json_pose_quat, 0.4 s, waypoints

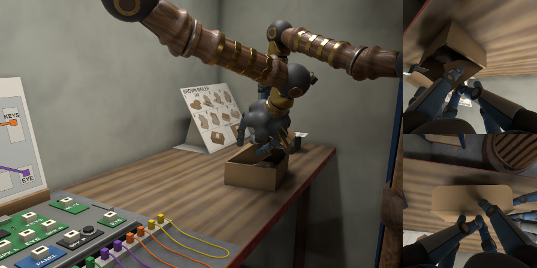R 535 -183 188, 0 0 -100, 19 98 0, 0, tips 0 28 161, 36 5 190, -1 36 190, -32 4 190. L 493 -49 138, 66 -16 -73, -43 73 -54, 0, tips 0 -28 160, 30 -6 189, -1 -35 189, -32 -4 190. Base. Camera -272 620 401, 82 -53 -22, -54 -84 1
{"right": {"position": [0.535, -0.183, 0.188], "rotation": [0.002, -0.097, -0.995, 0.001], "gripper": 0.000, "thumb": [0.000, 0.028, 0.161], "index": [0.036, 0.005, 0.190], "middle": [-0.001, 0.036, 0.190], "ring": [-0.032, 0.004, 0.190]}, "left": {"position": [0.493, -0.049, 0.138], "rotation": [0.306, -0.313, 0.877, -0.198], "gripper": 0.000, "thumb": [0.000, -0.028, 0.160], "index": [0.030, -0.006, 0.189], "middle": [-0.001, -0.035, 0.189], "ring": [-0.032, -0.004, 0.190]}, "base": [0.000, 0.000, 0.000]}

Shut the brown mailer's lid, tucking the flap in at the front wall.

{"right": {"rotation": [0.001, -0.097, -0.995, 0.001], "thumb": [0.000, 0.029, 0.159], "index": [0.031, 0.005, 0.189], "middle": [-0.001, 0.033, 0.190]}, "left": {"position": [0.485, -0.039, 0.140], "rotation": [0.306, -0.314, 0.877, -0.198], "index": [0.030, -0.008, 0.189], "middle": [0.000, -0.030, 0.190], "ring": [-0.032, -0.003, 0.190]}}
